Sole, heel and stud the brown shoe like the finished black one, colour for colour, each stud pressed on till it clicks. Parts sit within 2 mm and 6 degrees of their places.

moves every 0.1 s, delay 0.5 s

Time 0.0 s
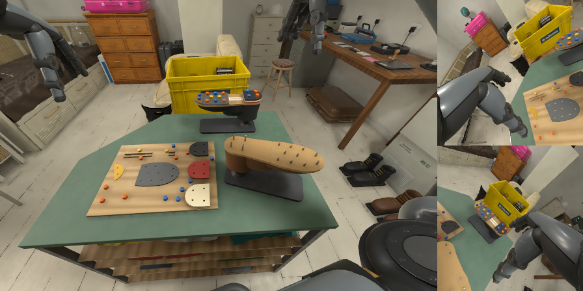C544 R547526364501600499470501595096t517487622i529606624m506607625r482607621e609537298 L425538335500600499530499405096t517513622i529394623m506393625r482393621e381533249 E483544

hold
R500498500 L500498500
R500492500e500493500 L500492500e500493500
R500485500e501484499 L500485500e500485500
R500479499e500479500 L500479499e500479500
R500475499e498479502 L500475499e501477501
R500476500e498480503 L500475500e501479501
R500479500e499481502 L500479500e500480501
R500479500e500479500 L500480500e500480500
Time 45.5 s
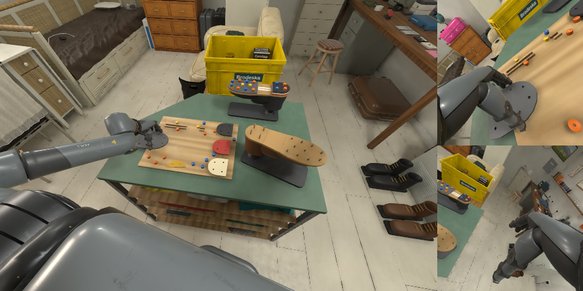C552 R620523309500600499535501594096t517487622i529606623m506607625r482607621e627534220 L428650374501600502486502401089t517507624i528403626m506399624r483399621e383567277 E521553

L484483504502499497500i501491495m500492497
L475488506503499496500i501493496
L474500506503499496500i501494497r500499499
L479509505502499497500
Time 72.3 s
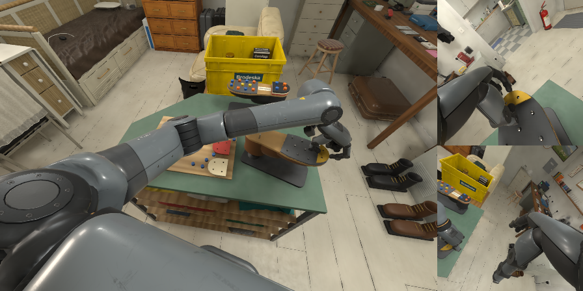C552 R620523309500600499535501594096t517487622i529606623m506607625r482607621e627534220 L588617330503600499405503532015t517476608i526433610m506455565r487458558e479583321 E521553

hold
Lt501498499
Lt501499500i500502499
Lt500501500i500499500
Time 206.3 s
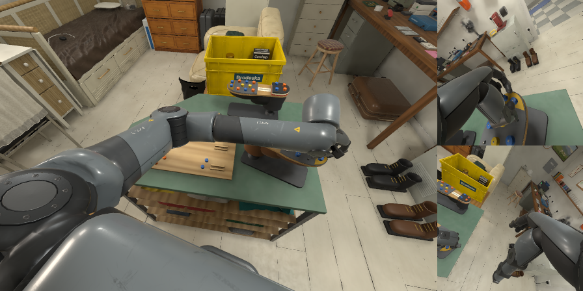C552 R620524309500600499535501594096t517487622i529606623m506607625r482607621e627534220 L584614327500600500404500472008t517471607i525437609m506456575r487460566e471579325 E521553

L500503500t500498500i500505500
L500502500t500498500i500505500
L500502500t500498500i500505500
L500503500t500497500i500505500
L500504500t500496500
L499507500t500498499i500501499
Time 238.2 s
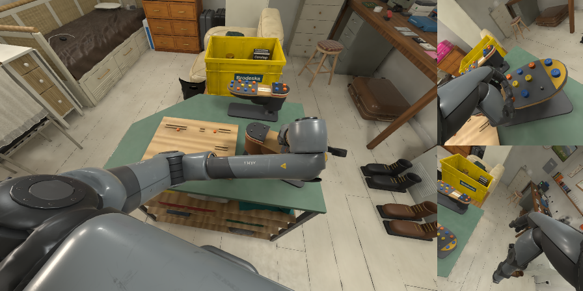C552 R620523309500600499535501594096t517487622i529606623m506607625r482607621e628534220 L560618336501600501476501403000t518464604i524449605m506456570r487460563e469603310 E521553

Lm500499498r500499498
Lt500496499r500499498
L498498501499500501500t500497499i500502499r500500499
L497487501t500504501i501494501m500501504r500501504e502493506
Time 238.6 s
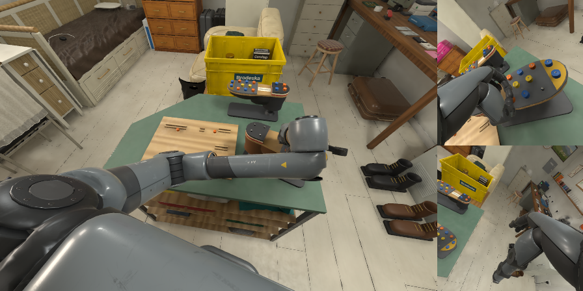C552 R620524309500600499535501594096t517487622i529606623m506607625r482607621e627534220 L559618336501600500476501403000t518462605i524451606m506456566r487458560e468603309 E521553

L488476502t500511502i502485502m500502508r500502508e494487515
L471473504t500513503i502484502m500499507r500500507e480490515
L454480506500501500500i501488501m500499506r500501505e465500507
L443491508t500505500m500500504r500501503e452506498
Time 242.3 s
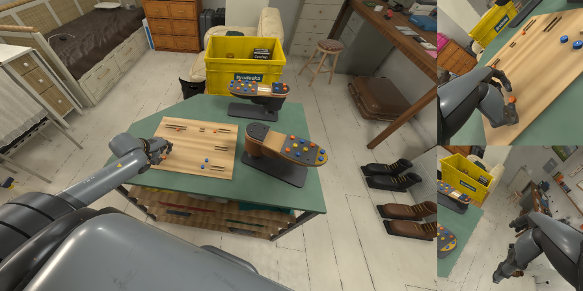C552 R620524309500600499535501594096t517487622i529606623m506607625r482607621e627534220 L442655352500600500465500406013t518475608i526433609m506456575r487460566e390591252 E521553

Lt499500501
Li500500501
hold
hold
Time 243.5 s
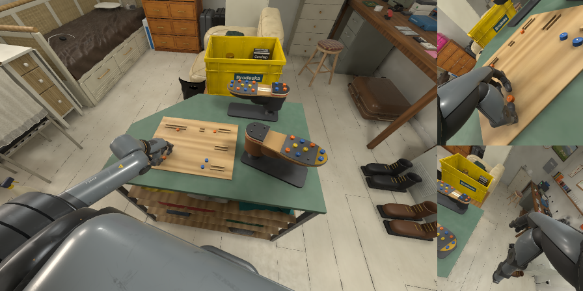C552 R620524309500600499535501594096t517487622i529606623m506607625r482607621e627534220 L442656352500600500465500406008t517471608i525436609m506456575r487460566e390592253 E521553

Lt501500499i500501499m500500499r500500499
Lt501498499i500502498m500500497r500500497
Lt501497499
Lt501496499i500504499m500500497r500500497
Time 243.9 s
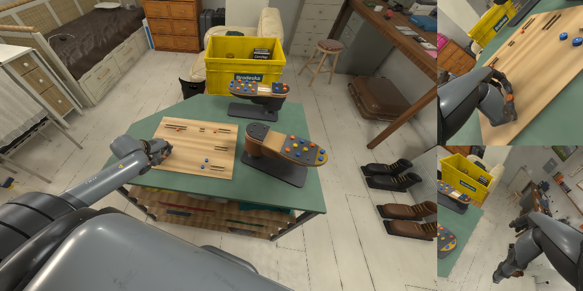C552 R620524309500600499535501594096t517487622i529606623m506607625r482607621e627534220 L442656352500600500465500406004t517469608i525442609m506456575r487460566e390592253 E521553

L500501500t500497499m500500497r500500497
Lt500497499m500500497r500500497
Lt500496499m500500497r500500497
Lm500500497
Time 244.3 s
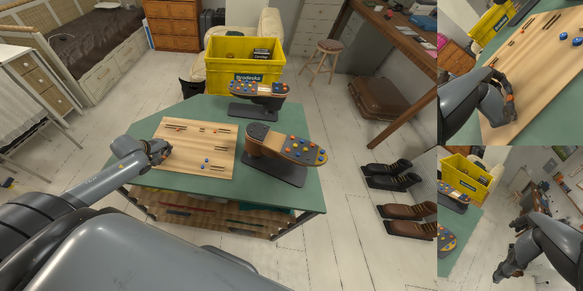C552 R620524309500600499535501594096t517487622i529606623m506607625r482607621e627534220 L442657352500600500465500406004t517470607i525442608m506456572r487460564e390592253 E521553

L500495500m500500497r500499498
L501485499
L508473498t501498500r500499499
L521464496i500502499m500500501r500499501
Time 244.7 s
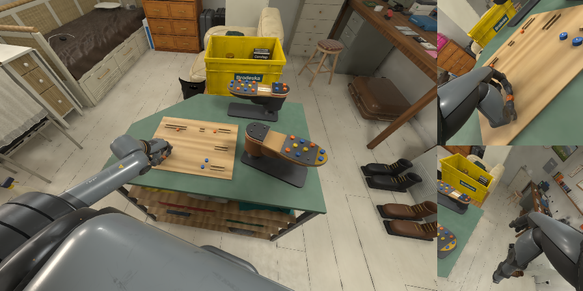C552 R620524309500600499535501594096t517487622i529606623m506607625r482607621e627534220 L442657352500600500465500406003t517469607i525443608m506456569r487460561e390592253 E521553

L535461494
L546463492500501500500m500500502r500500502
L552466491500502500500
L555469490499502500500
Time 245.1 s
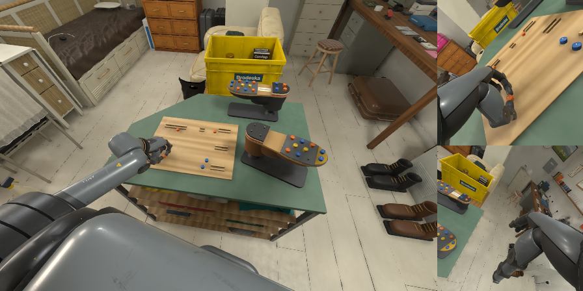C552 R620524309500600499535501594096t517487622i529606623m506607625r482607621e628534219 L443650352500600500465500406003t517469607i525443609m506456566r487459559e389590252 E521553

L557473489499502500500t501496499i500504499
L558475489500502500500m500500499r500500499
L559476489500502500500t501495498i500505498
L559478489500502500500m500499498r500499498
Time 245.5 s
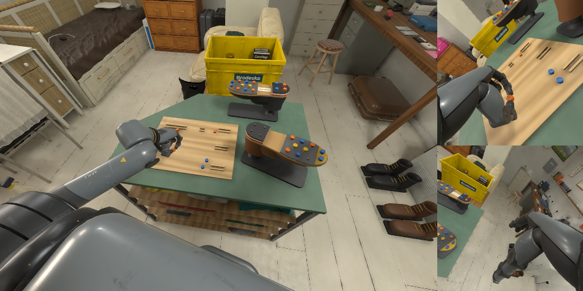C552 R620524309500600499535501594096t517487622i529606623m506607625r482607621e627534220 L462634348500600500463500407003t517469608i525443609m506456568r487459560e391593260 E521553

L560480489500503499500
L560482489t501496499
L561482489500502499500
L561483489500502500500e558502536
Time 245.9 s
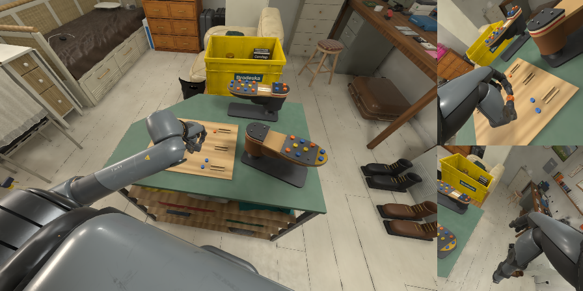C552 R620524309500600499535501594096t517487622i529606623m506607625r482607621e627534220 L488623344499600500461500408003t517469608i525443609m506456567r487459560e401600280 E521553

L561486489499502500500e559498531
L561488489500502499500
L561489488500502499500
L562491488500502499500
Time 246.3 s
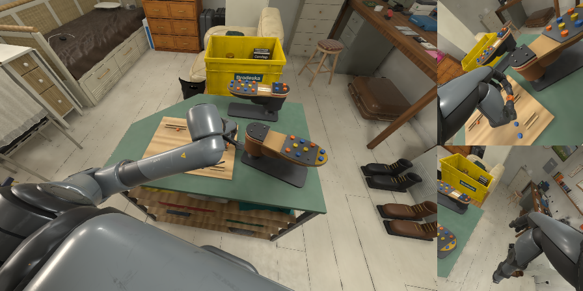C552 R620524309500600499535501594096t517487622i529606623m506607625r482607621e627534220 L514614339500600500458500409003t517469608i525443609m506455566r487458559e424606299 E521553

L560495488500502499500
L557500489500502499500e547486504
L550506491e535480508
L538511493500501499500e522477512
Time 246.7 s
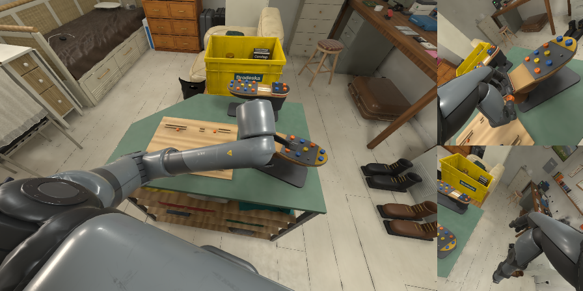C552 R620524309500600499535501594096t517487622i529606623m506607625r482607621e627534220 L541609334499600500456499410003t517469608i525443609m506455566r487458559e451604310 E521553

L526515496e512480512
L514517499e503486510
L505514500e498491507
L501507501t501497499i500504498m500500499r500500499
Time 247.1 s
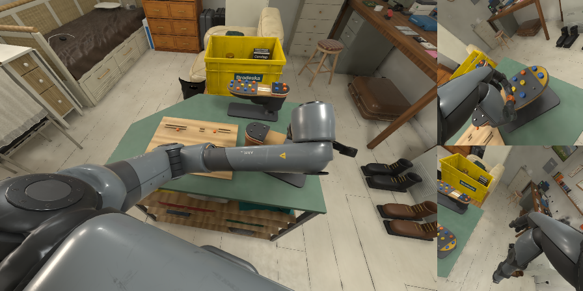C552 R620524309500600499535501594096t517487622i529606623m506607625r482607621e627534220 L566609329499600500453499411003t517469608i525443609m506455566r487458559e472597314 E521553

Lt501498499i500503498m500501500r500501500
Lm500501501r500501501
Lt501497499m500501502r500501502
L499501500m500500502r500500502
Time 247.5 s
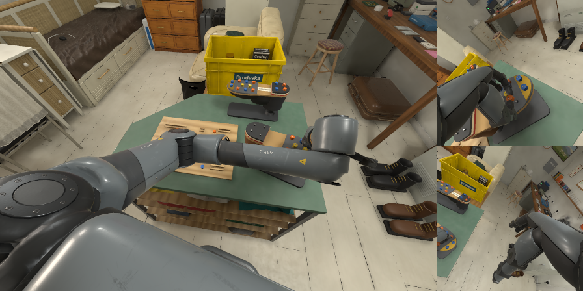C552 R620524309500600499535501594096t517487622i529606623m506607625r482607621e627534220 L575616328499600500453499412003t517469608i525443609m506455566r487458559e475590318 E521553

L499504500
L500506500
L500505500
L500504500
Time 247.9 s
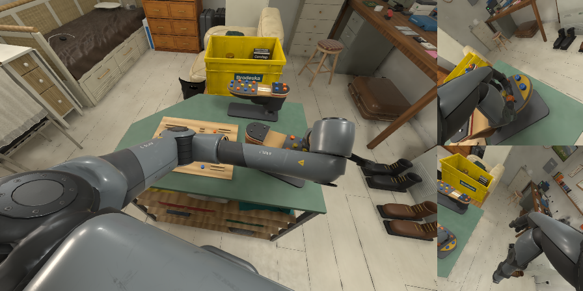C552 R620524309500600499535501594096t517487622i529606623m506607625r482607621e627534220 L575616328500600499453499412003t517469608i525443609m506456567r487459559e475590318 E521553

L500504500
L500504500
hold
hold
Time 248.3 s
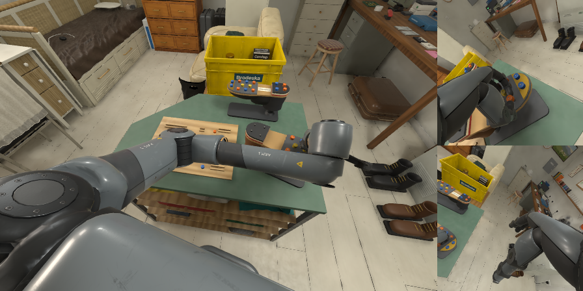C552 R620524309500600499535501594096t517487622i529606623m506607625r482607621e627534220 L575618328500600499453499412003t517469608i525443609m506456568r487458561e475590318 E521553

hold
Lt500498499i500501499
Lt500499500i500501500
Lt500501500i500499500
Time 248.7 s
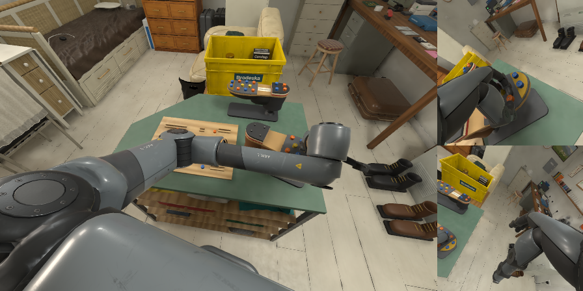C552 R620524309500600499535501594096t517487622i529606623m506607625r482607621e627534220 L575619328500600499453499412003t517469608i525443609m506456568r487458561e474591317 E521553

Lt500502500i500498500
Lt500503500i500498500
Lt500503500i500497500
Li500496500m500500501r500500501
Lt501499500m500500504r500501503
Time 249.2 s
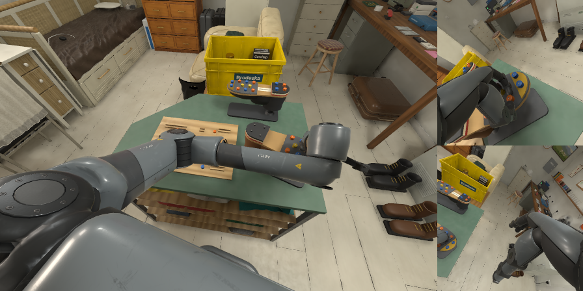C552 R620524309500600499535501594096t517487622i529606623m506607625r482607621e627534220 L575619328500600499453499412004t516470608i525443609m506456568r487458561e474591317 E521553

L500498500t501498500i500497500m500500505r500501504
L500495500m500500505r500501504
L500492499r500500503
L500491498t500499500m500500502r500500502
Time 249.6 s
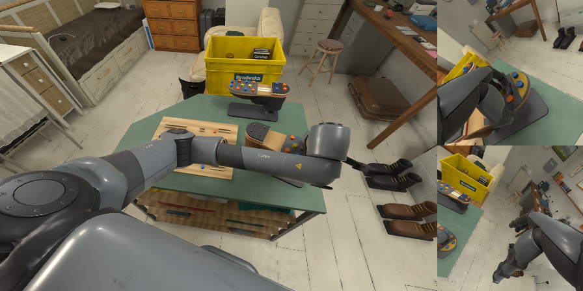C552 R620524309500600499535501594096t517487622i529606623m506607625r482607621e627534220 L575619328500600499453499412009t516473608i525440609m506456568r487458561e474591317 E521553

L500492498
hold
hold
hold
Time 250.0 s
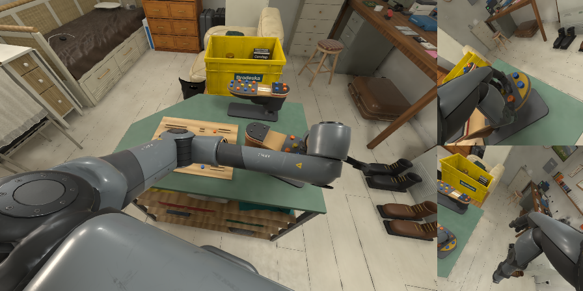C552 R620524309500600499535501594096t517487622i529606623m506607625r482607621e627534220 L575618328500600499453499412009t517472608i525436609m506456573r487460565e475590318 E521553

Lt500496500i500505500
L500501500
L500502500i500505500
L499503500t500497500i500505500
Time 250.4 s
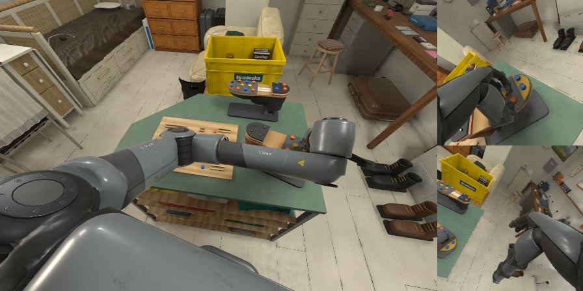C552 R620524309500600499535501594096t517487622i529606623m506607625r482607621e627534220 L575615328500600499453499412008t517471608i525436609m506456575r487460566e475590318 E521553

L499502500i500505500
L500502500t500497500i500505500
L500503500t500497500i500506500
L500504500t500499500
L500507500t501498499i500502499
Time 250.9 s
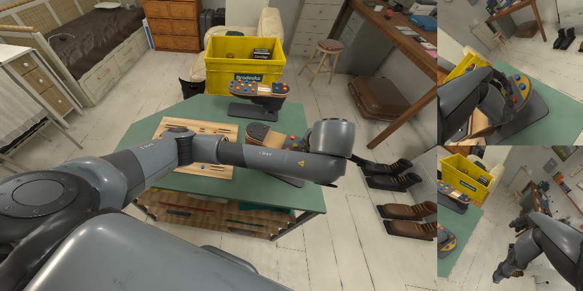C552 R620524309500600499535501594096t517487622i529606623m506607625r482607621e627534220 L575616328500600499453499412002t517467608i525441609m506456575r487460566e475590318 E521553

L500509500t501497498i500501498m500500498r500500498
L499511500m500500497r500500497
L499512502
L499514503m500500497r500500497
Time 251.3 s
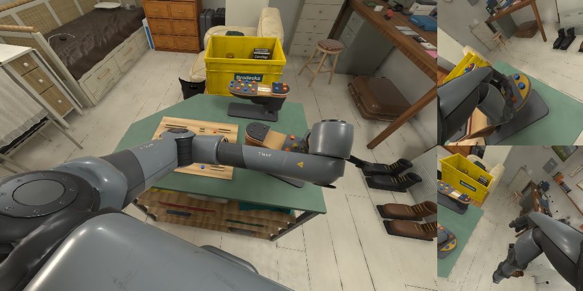C552 R620524309500600499535501594096t517487622i529606623m506607625r482607621e627534220 L575617328500600500453500412000t517465608i524448609m506456575r487460566e475591318 E521553

L499516503
L499518503
L499520503
L501501503499500501500
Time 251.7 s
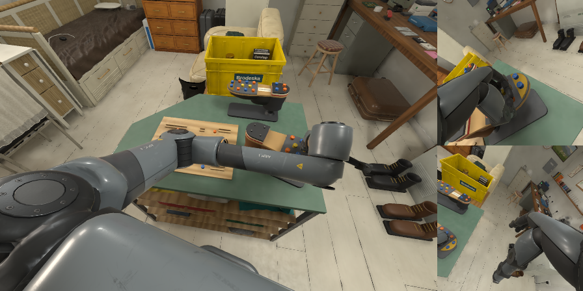C552 R620523309500600499535501594096t517487622i529606623m506607625r482607621e628534220 L575618328501600500453500412000t518464606i524450606m506456572r487459564e475591318 E521553

L500501503
Lm500500499r500499499
Lt500498501i500501500m500500498
Lt500497500i500502499r500499499
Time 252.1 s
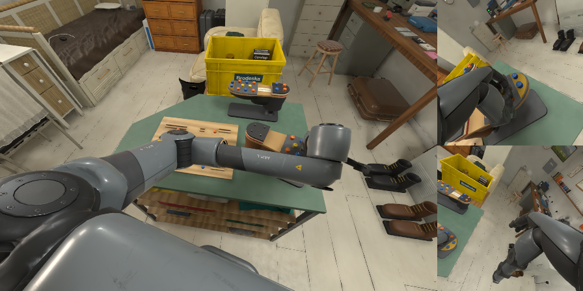C552 R620523309500600499535501594096t517487622i529606623m506607625r482607621e628534221 L576618328502600501453501412000t517465605i524450605m506456570r487459562e475592318 E521553

Lt500497500i500503499m500500498r500500498
L498499502500499501500t500498500i500502499r500500499
L497489502t500503501i501495501m500500502r500501502
L493478506t499509503i501487502m500500506r500501505
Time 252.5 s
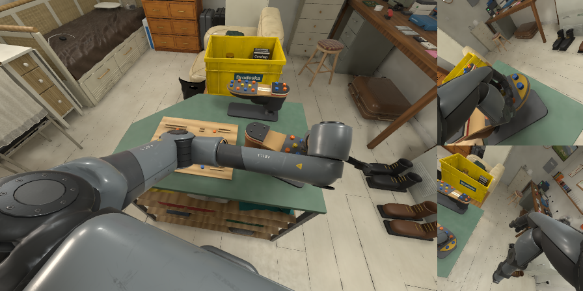C552 R620523309500600499535501594096t517487622i529606623m506607625r482607621e627534220 L575618328501600500452500412000t518463605i524450607m506456569r487459561e475591317 E521553

L481473514500498501500t499512502i501484502r500500506
L469475523500496500500m500500505r500500505
L463482529500496500500e470496510
L460489532500495500500i500498500e466497509
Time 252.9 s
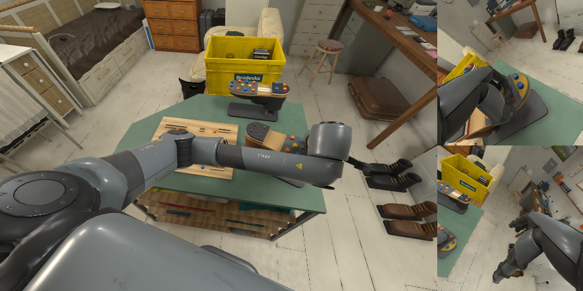C552 R620524309500600499535501594096t517487622i529606623m506607625r482607621e627534220 L574617328500600500453500412000t518462606i524450607m506456567r487459560e475591317 E521553

L459494533500494501500
L459498532500494501500
L458501532500494500500
L459504532500494500500
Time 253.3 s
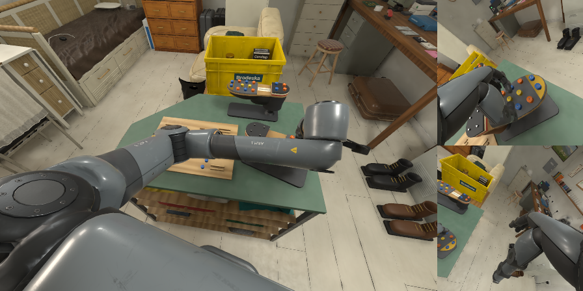C552 R620524309500600499535501594096t517487622i529606623m506607625r482607621e627534220 L565606335500600500456500410011t517473608i526434609m506456574r487459566e466589321 E521553

L459507533500494501500e466499497
L459510532500493501500e467498496
L459513531500493500500e469499493
L461516530500494500500
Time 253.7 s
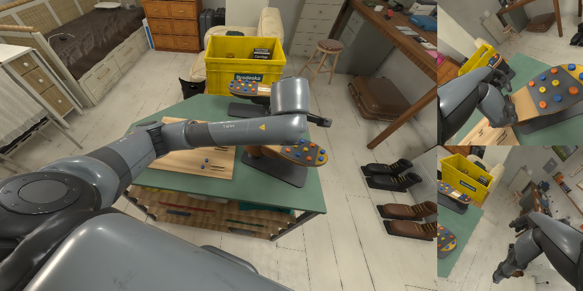C552 R620524309500600499535501594096t517487622i529606623m506607625r482607621e627534220 L546604349500600500464500407013t517474608i526433609m506456575r487459567e450590322 E521553

L462519530500494501500
L463522529500493501500
L465527528501493500500
L467531526501494500500
